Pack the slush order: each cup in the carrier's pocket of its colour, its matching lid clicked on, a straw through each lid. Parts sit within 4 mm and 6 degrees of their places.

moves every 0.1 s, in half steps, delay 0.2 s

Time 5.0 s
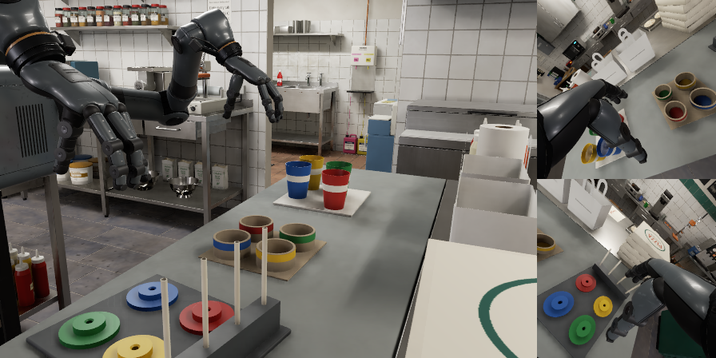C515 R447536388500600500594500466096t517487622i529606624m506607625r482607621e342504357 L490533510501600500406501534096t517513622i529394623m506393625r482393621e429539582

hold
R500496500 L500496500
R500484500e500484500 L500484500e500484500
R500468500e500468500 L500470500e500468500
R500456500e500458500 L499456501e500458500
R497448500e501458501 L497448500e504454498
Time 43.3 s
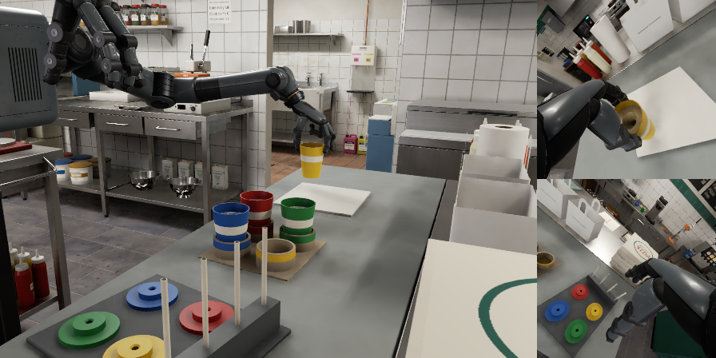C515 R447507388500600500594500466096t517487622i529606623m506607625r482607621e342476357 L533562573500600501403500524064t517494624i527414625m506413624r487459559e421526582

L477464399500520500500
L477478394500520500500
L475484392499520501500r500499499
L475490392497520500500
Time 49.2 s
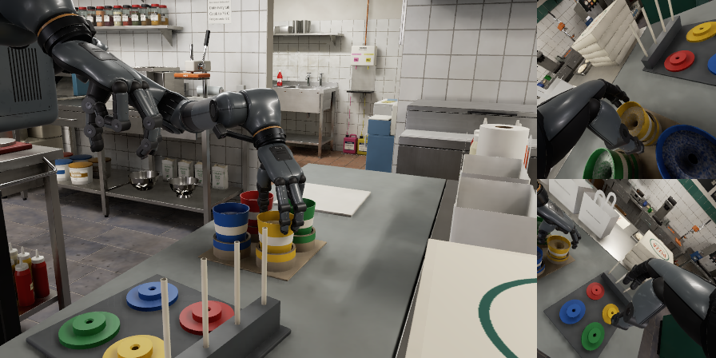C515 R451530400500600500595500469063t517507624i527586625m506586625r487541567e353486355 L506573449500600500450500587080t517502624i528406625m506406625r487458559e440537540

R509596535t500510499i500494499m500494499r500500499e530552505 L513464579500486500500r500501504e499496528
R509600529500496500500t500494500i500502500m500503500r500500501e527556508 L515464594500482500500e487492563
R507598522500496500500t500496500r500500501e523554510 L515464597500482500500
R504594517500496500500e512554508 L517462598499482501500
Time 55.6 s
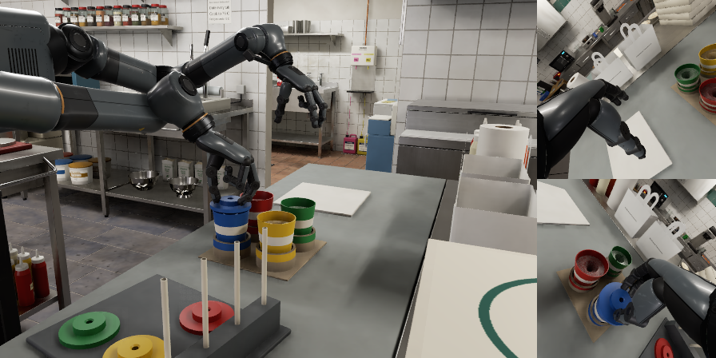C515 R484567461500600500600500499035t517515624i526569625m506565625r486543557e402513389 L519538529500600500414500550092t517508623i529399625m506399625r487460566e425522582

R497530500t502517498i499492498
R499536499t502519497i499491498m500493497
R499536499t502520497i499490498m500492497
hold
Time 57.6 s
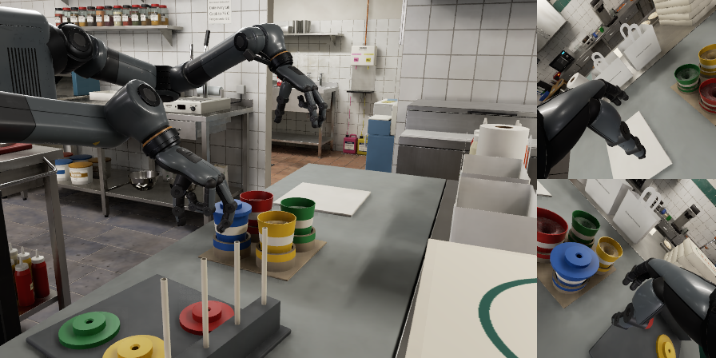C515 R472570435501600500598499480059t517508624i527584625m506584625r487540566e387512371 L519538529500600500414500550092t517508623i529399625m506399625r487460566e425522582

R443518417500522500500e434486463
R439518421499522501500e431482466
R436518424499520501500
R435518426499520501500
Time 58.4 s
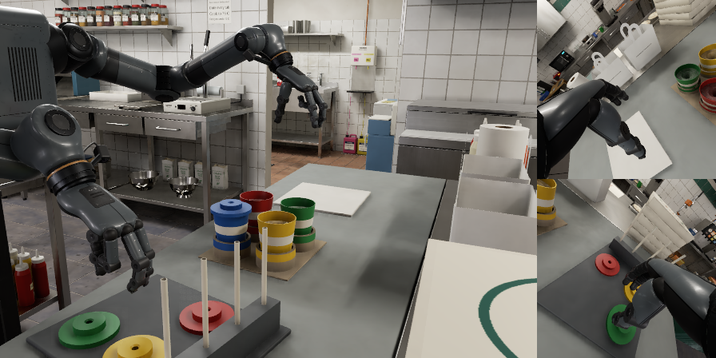C515 R446577398501600500586499450058t517509624i527584625m506584625r487541566e355508356 L519538529500600500414500550092t517508623i529399625m506399625r487460566e425521582

R477506474500508503500
R490504491500504500500
R497502497
hold
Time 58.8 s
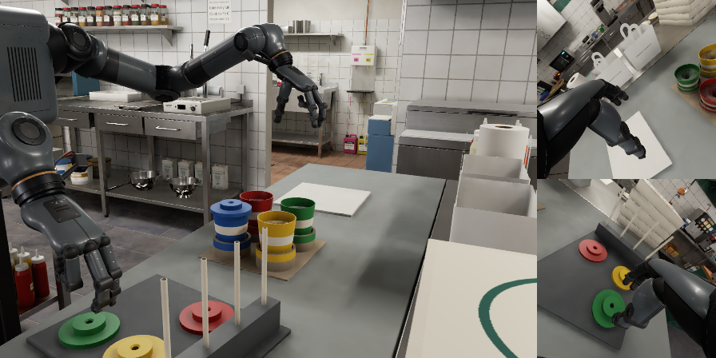C515 R439579390500600500583500444058t517509624i527584625m506584625r487541566e346504354 L519538529500600500414500550092t517508623i529399625m506399625r487460566e425521582

hold
R500514500t500505500i500495500m500495500e507502501
R500528500
R500540500t500505500m500494500
R497548500t500504500i500495500m500494500
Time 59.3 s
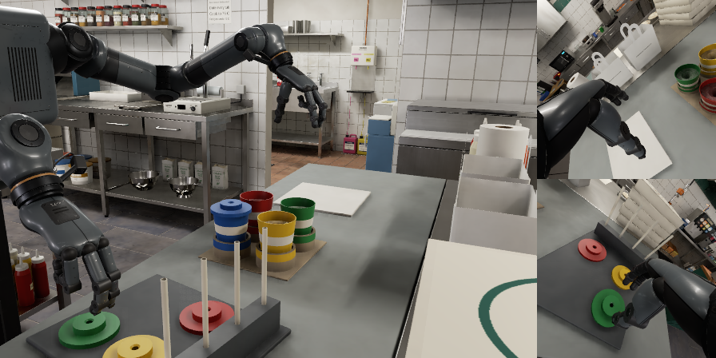C515 R439580390500600500582500443058t517509624i527584625m506584625r487541566e346504354 L519538529500600500413500550092t517508623i529399625m506399625r487460566e425521582

R499540501t500504500i500495500m500494500
R500526500t500504500i499495500m500494500
R500514500t500504500i499494500m500494500
Rt500504500i499494500m500494500
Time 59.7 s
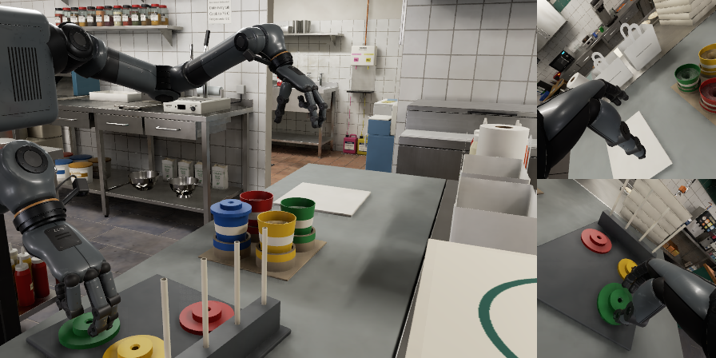C515 R439589390500600500583500444044t517516624i526576625m506575625r487541566e347509355 L519538529500600500413500550092t517508623i529399625m506399625r487460566e425521582

Rt500499500i499494500m500494500
Ri500498500m500497500
Rt501508499i500496499m500498499
Rt501517498i500495499m500496498r500500497
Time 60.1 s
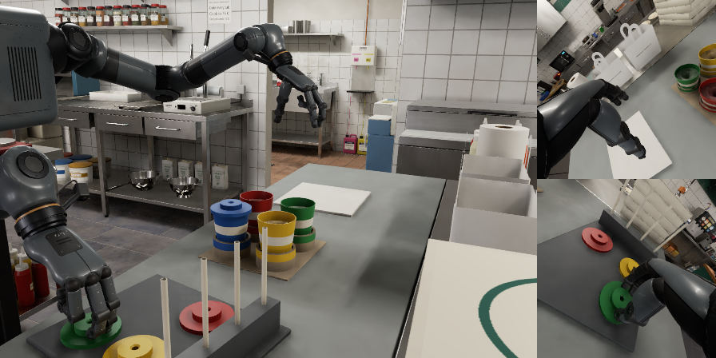C515 R439591390501600500582499443037t517517624i526572625m506569625r487541566e347510355 L519538529500600500413500550092t517508623i529399625m506399625r487460566e425521582

Rt502522496i499492498m500494497
Rt502520496r500500497
R499502499t502519496i499489497m500491497r500500497
R500490500r500500497
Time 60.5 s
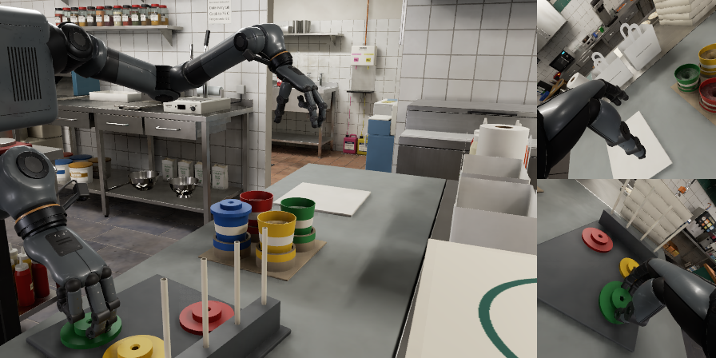C515 R439591390501600500582499443035t517518624i526571625m506568625r487541564e347510355 L519538529500600500413500550092t517508623i529399625m506399625r487460566e425521582

R503474503r500500497
R512452511500496500500t501513498i499492499m500494499r500500497
R521440521499490501500
R541438542499484501500m500494498r500501498e537482501
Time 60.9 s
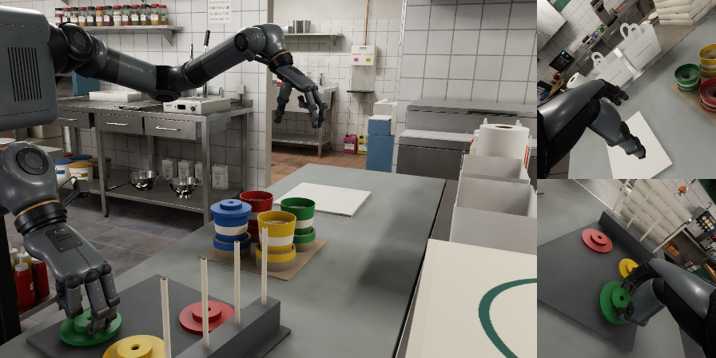C515 R439588390501600500582500443034t517519624i526571625m506568624r487541561e347509355 L519538529500600500414500550092t517508623i529399625m506399625r487460566e425521582

R557446559500482500500r500501498e560494508
R568460568500482500500
R572468572500482500500
R575474575500482500500r500501499
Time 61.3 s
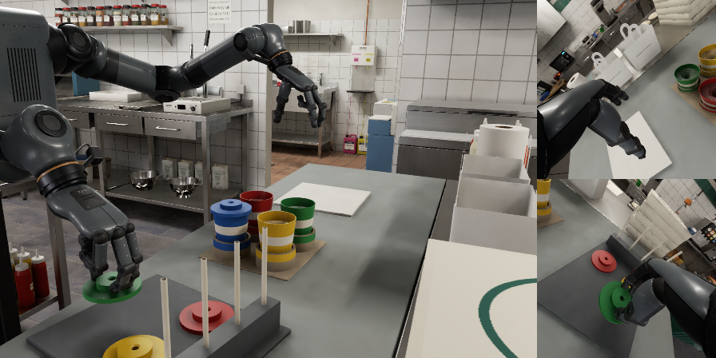C515 R447576399500600500588500452035t517518624i526571625m506568625r487541558e354506356 L519538529500600500414500550092t517508623i529399625m506399625r487460566e425522582

R574476574500482500500
R574476574501482499500e579506538
R572474575501482499500t501516497i499491498m500493498e577498542
R572476575500482500500t501517497i499490498e573500547
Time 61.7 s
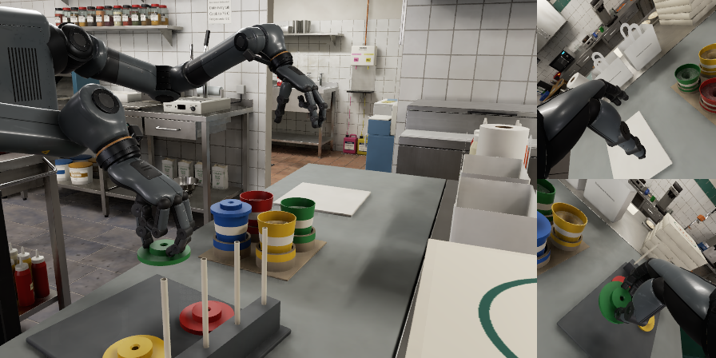C515 R462570414500600500593500464035t517518624i526571625m506568625r486542556e372510362 L519538529500600500413500550092t517508623i529399625m506399625r487460566e425521582

R574476574500482500500t502519496i499489497m500492497e570500551
R574476574501482499500e568492556
R572476575501482499500
R571476574500482497500
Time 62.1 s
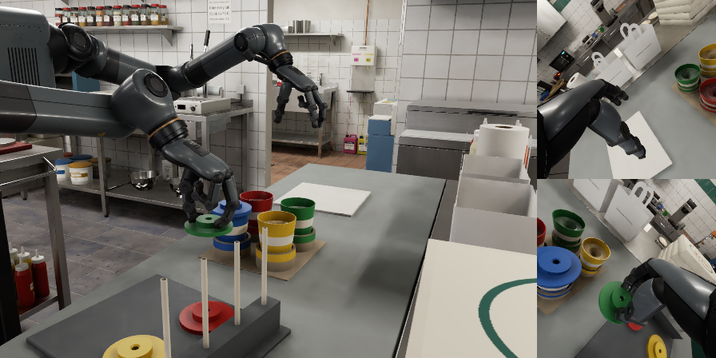C515 R478565431499600500597501477035t516519624i526571625m506568625r486543556e388510372 L519538529500600500413500550092t517508623i529399625m506399625r487460566e425521582

R572474572500482497500
R572476572501482499500
R574476574501482499500
R574476574501482499500e546482592
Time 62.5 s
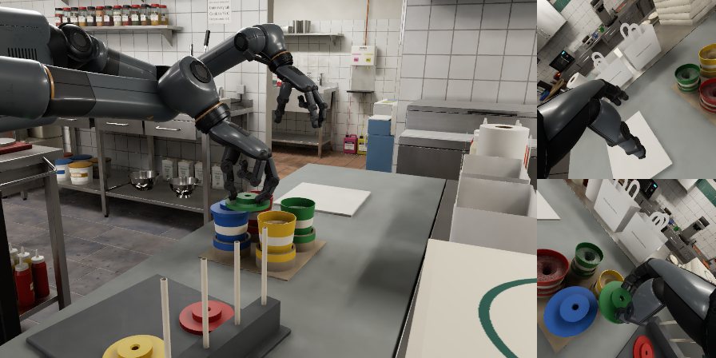C515 R494560447500600499600500491034t517519624i526571625m506568625r486543556e402508387 L519538529500600500413500550092t517508623i529399625m506399625r487460566e425522582

R572478572500482497500e543476600
R565486563500484497500
R554496554500488497500
R539508535501492499500
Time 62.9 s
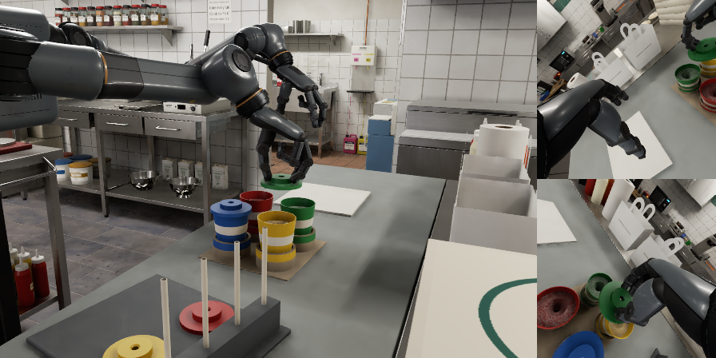C515 R510555463499600500600501505034t517519624i526571625m506568625r486543556e412504407 L519538529500600500413500550092t517508623i529399625m506399625r487460566e425521582

R521518516501494499500
R509512502
R501504499t501513498i499492499m500495499
hold
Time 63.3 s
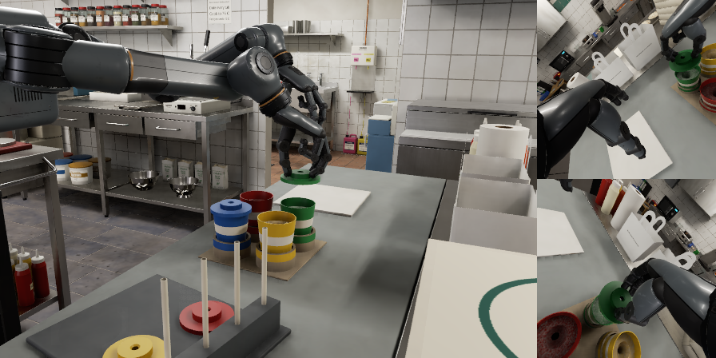C515 R518556472499600500599501512034t517519624i526571625m506568625r486543556e415504423 L519538529500600500413500550092t517508623i529399625m506399625r487460566e425521582

Rt501514498
R500502500m500494498
R496510499
R493522499
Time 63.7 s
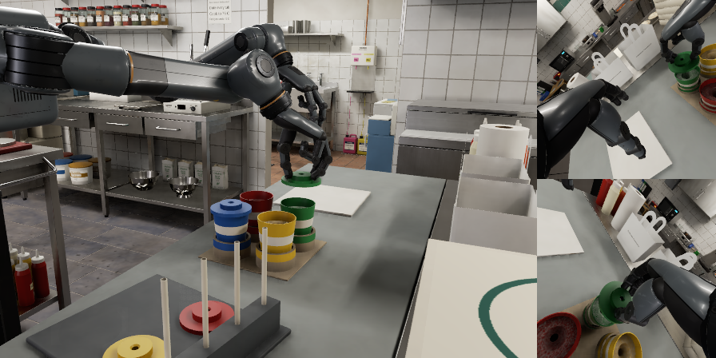C515 R518557472500600500599500513035t517519624i526571625m506568625r486543556e415504424 L519538529500600500414500550092t517508623i529399625m506399625r487460566e425521582

R493534496
R493542496
R496536499
R499528501
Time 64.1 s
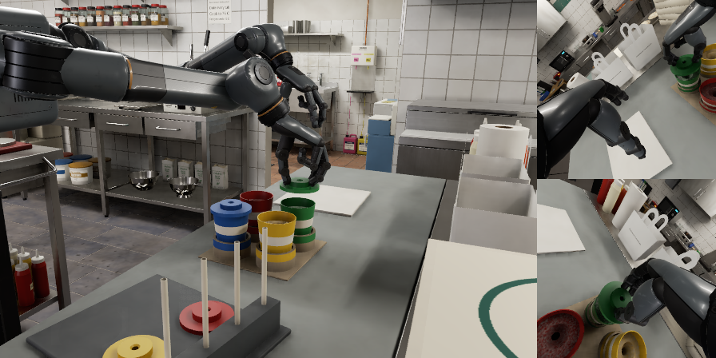C515 R517561472500600500599500512035t516518624i526571625m506568625r486543556e414506423 L519538529500600500414500550092t517508623i529399625m506399625r487460566e425521582

R500522500
R500520500
R500520500
R499524499
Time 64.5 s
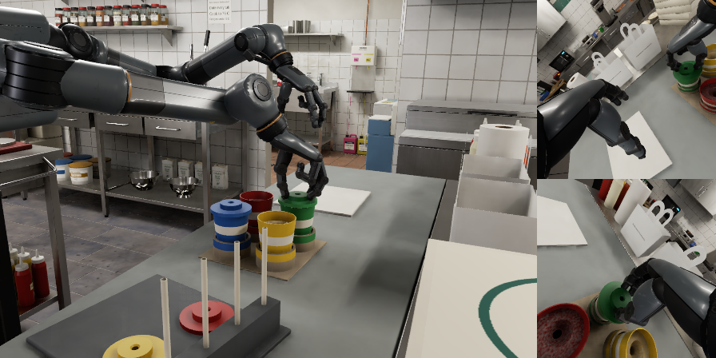C515 R517567472500600500599500512035t516518624i526571625m506568625r486543556e414510423 L519538529500600500414500550092t517508623i529399625m506399625r487460566e425521582

R499532499t502516497i499491498m500494498
R499538499t502517496m500492497
Rt502519496i499489497m500491497
hold
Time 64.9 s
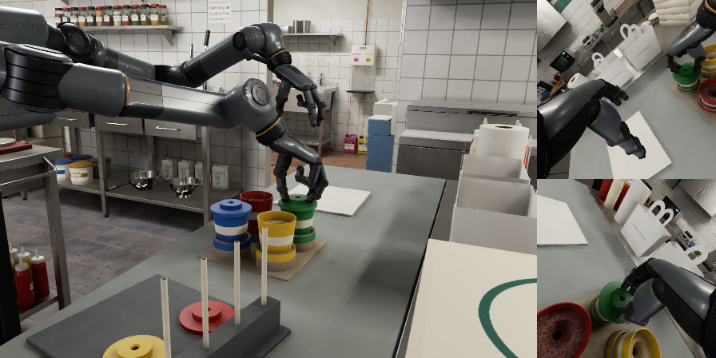C515 R517569472501600501599499513035t516518624i526571625m506568625r486543556e414511425 L518537529500600500413500550092t517508623i529399625m506399625r487460566e425521582

hold
hold
R499520499t501514498i499492499m500494498
R499502499t500505500i500497500m500498500
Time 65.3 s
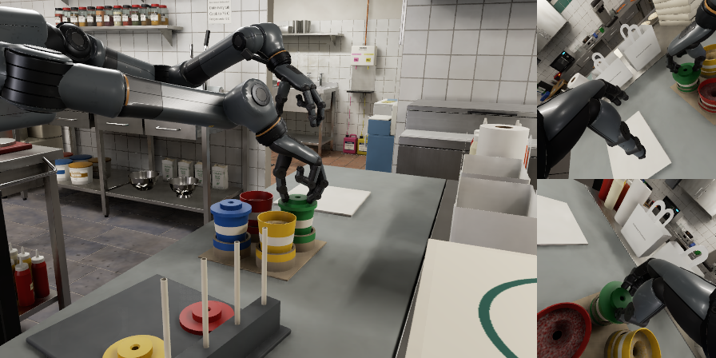C515 R517569472501600501599499513035t516518623i526571625m506568625r486543556e414511425 L518538529500600500414500550092t517508623i529399625m506399625r487460566e425522582

R500498500t500499500i500501500m500501500
R500494500t500498500
R496480499t500498500i500503500m500502500e504484493
R494466495t500498500i500503500m500502500
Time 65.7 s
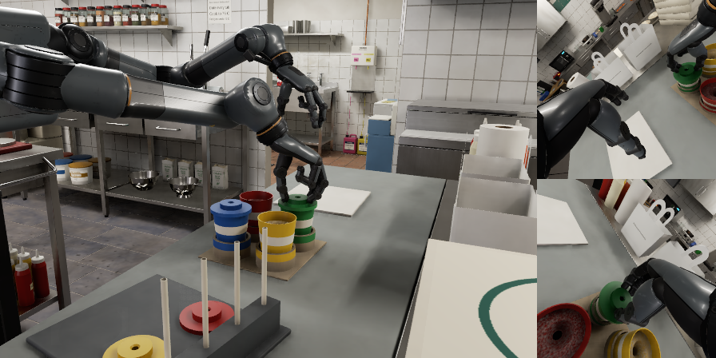C515 R517569472500600500599500512036t516517624i526571625m506568625r486543556e414511424 L519538529500600500414500550092t517508623i529399625m506399625r487460566e425522582

R487456478500504500500t500495500i501506500m500507500r500499502
R478452459500510500500t500491500i501510500m500514500r500499505
R462468434500516500500t501494500r500499505
R447492415500518500500t501498500r500499506e471498394
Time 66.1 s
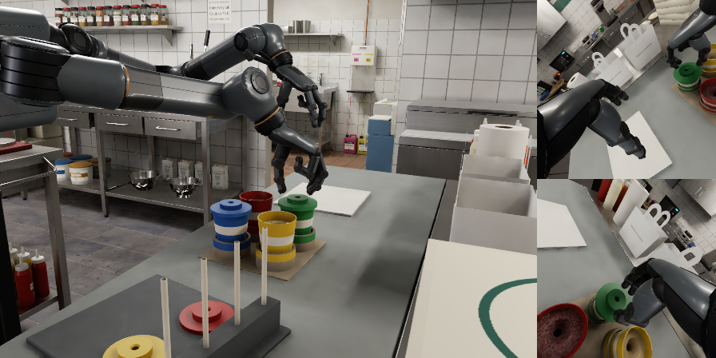C515 R516564471500600500599500512041t516515624i526575625m506571625r486542556e414507419 L519538529500600500413500550092t517508623i529399625m506399625r487460566e425521582

R441512407500518503500r500499505e462504399
R442520406500518503500r500499504e455510409
R442526406500518503500r500500503e450512415
R442528408499516501500e446512422
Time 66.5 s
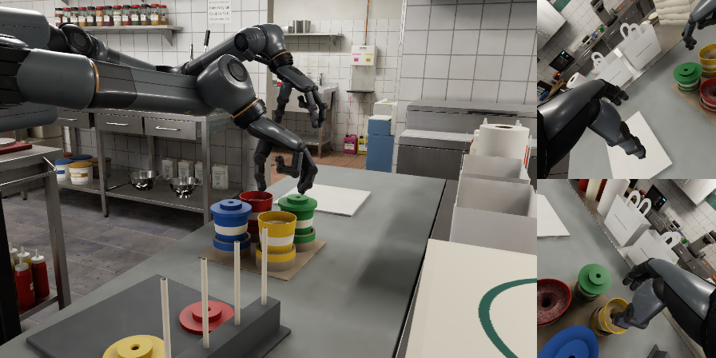C515 R508559456501600500600499501058t517509624i527584625m506584625r487541563e408507398 L519538529500600500414500550092t517508623i529399625m506399625r487460566e425522582

R442528406499518501500r500500501e442508427
R442524406500518500500
R442524408501518501500
R444524407500518503500
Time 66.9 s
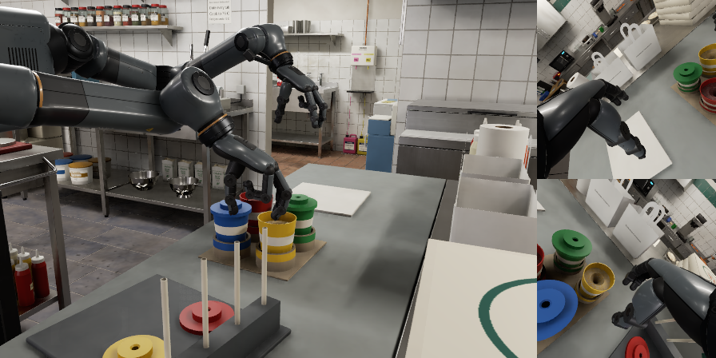C515 R495564436501600500599499488058t517509624i527584625m506584625r487540567e397509380 L519538529500600500414500550092t517508623i529399625m506399625r487460566e425521582

R444526407499518501500
R444524410499518501500e435494456
R444524410500518500500e432488459
R444524407500518500500
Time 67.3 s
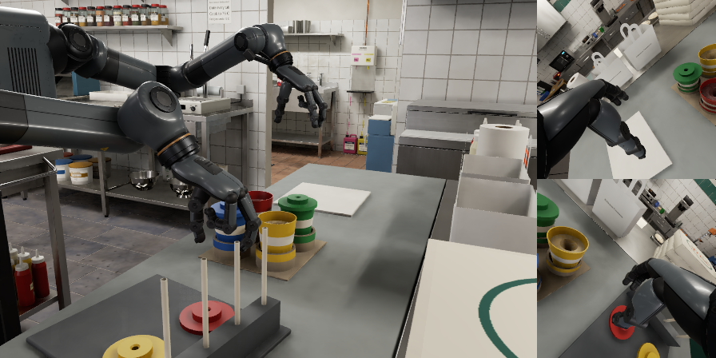C515 R483569415500600500597500474058t517509624i527584625m506584625r487540567e382511368 L519538529500600500414500550092t517508623i529399625m506399625r487460566e425522582

R442526408499516501500
R444524410499516501500
R450522418500516500500
R458518430500514500500
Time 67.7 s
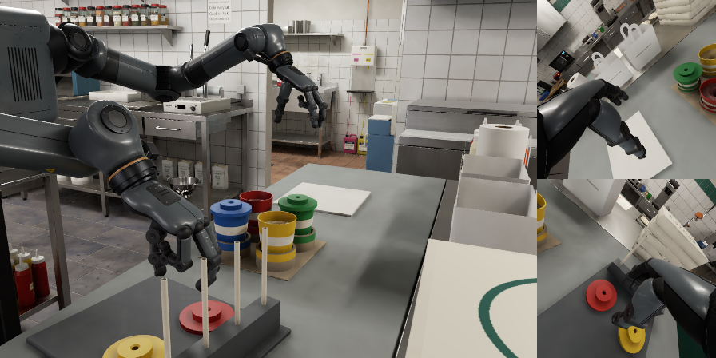C515 R471574395501600500592499461058t517509624i527584625m506584625r487540567e367509360 L519538529500600500414500550092t517508623i529399625m506399625r487460566e425521582

R469514448501510501500e468486490
R480508466500506500500e481486494
R491504484499504501500
hold
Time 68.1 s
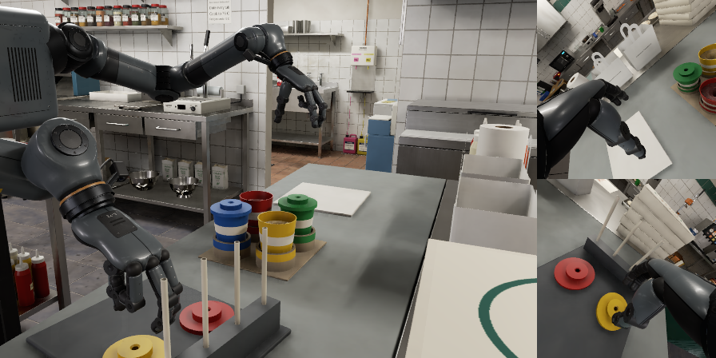C515 R460579378500600500587500451058t517509624i527584625m506584625r487540567e357507356 L519538529500600500414500550092t517508623i529399625m506399625r487460566e425521582

R500498500500500500500
R500500500
hold
R500502500t500503500i500498500m500497500
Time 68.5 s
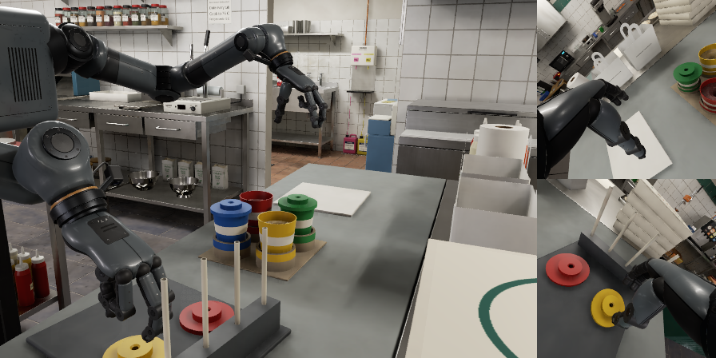C515 R459580376500600500586500450058t517509624i527584625m506584625r487540567e356506356 L519538529500600500413500550092t517508623i529399625m506399625r487460566e425521582

R499512501t500505500i500495500m500495500
R500526503t500505500m500495500
R501540501t500505500i500495500m500495500
R500544500t500504500i500495500m500494500
R497538500t500504500i500495500m500494500
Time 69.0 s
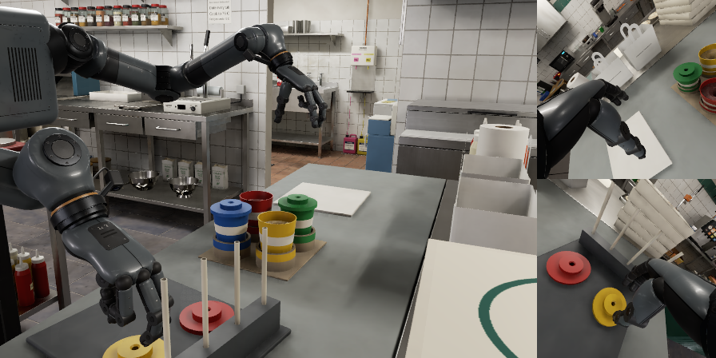C515 R459583376500600500586500450050t517513624i527580625m506580625r487540567e356507356 L519538529500600500413500550092t517508623i529399625m506399625r487460566e425521582

R497528500t500504500i499494500m500494500
R500514500t500499500i499494500m500494500
Ri500497500m500494500
Ri500500499m500494500
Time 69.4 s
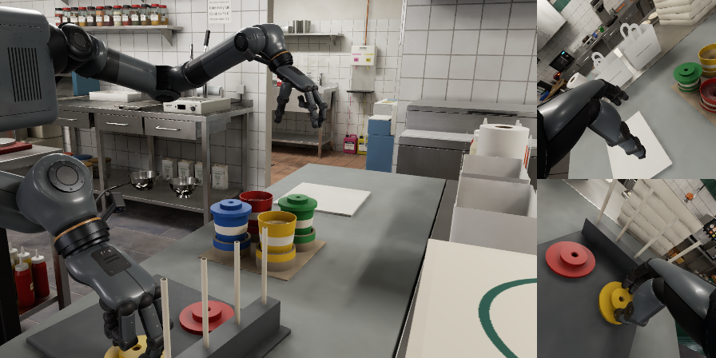C515 R459590376500600500586500450039t517518624i526574625m506573625r487540567e357512357 L519538529500600500413500550092t517508623i529399625m506399625r487460566e425521582

Ri500501500m500494500
Rt500508499i500496499m500498499r500500499
Rt501516498i499492499m500497498r500500497
Rt501521496i499490498m500495497
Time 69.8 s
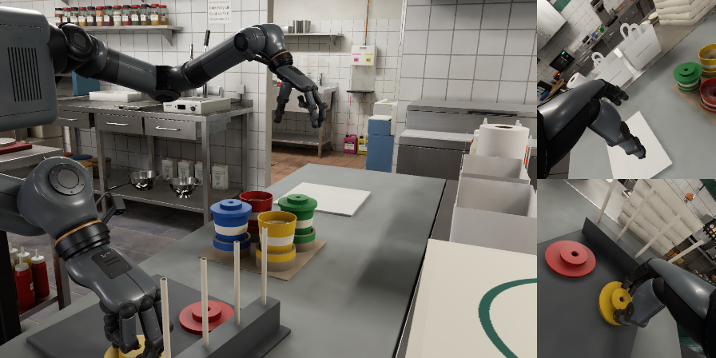C515 R459591376500600500586500450038t517515624i526573624m506566625r487540567e357512357 L519538529500600500413500550092t517508623i529399625m506399625r487460566e425521582

Rt501518497m500493497r500500497
R499500499t501518497i499490498m500492497r500500497
R500488500r500500497
R503472505t502515498i499491499m500493498r500500497
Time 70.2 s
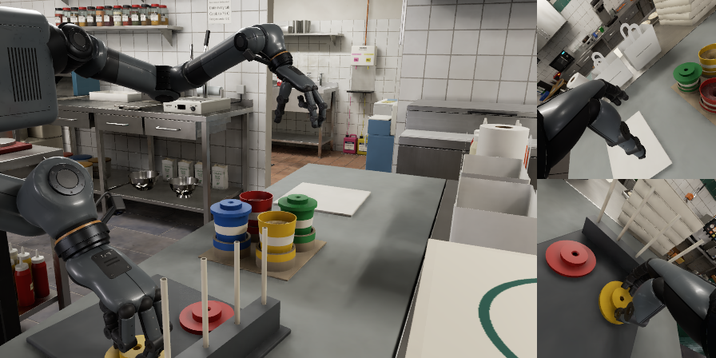C515 R459591376500600500586500450034t516518623i526571624m506567624r487540563e357512357 L519538529500600500413500550092t517508623i529399625m506399625r487460566e425521582

R515454522500496500500t502512498i499493499m500494498r500500497
R525448541500490500500
R542450564500488500500r500501498e543488509
R553460579500486500500t501513498r500501498e562496518
